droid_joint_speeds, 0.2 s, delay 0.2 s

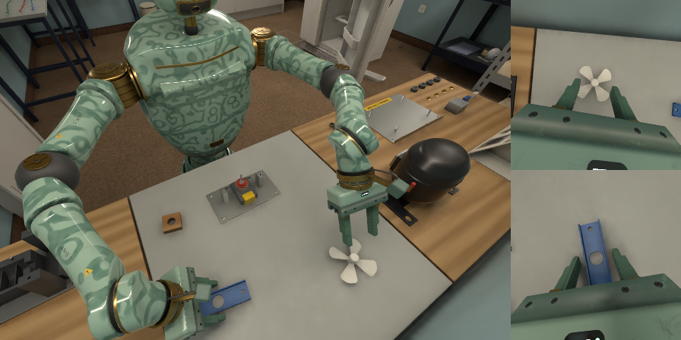R joints 103 38 -100 56 -77 79 -91, 670 -244 22, 11 52 -85, 98 -21 0, 58. L joints 102 15 -81 62 -140 83 13, 742 82 104, 55 -10 -83, -20 -98 -1, 55. Torso joints 226. Base. Camera 805 -225 577, -55 34 -76, 53 85 0

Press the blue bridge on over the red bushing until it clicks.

[0.00, 0.00, 0.00, -0.01, 0.00, 0.01, -0.01, 0.48, 0.00, -0.01, 0.00, 0.00, 0.00, 0.00, 0.00, 0.50, 0.000, 0.000, 0.000, 0.00]
